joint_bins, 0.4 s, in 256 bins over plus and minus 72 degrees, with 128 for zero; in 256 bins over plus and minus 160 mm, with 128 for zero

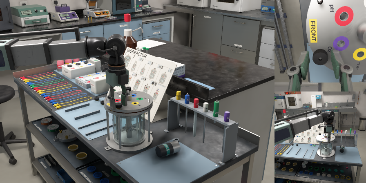R joints 38 94 110 110 0 -94 51, 587 -415 994, 0 0 -100, 100 2 0, 40. Torso joints 681. Base. Camera -18 -1361 1501, 55 75 -38, 80 -60 -2

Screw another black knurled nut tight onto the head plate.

127 132 128 128 128 124 127 107 128 128 128 128
